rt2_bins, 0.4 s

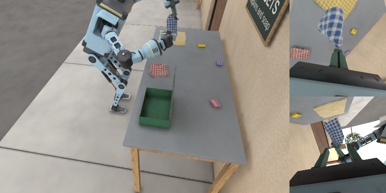R 527 -164 271, 2 98 -18, -100 2 0, 57. L 557 29 336, 40 -1 -92, 87 34 37, 3. Base. Camera 554 -1558 973, -11 69 -71, 99 15 0

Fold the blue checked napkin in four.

0 119 104 111 89 128 127 131 121 156 85 129 139 128 245 128 128 128
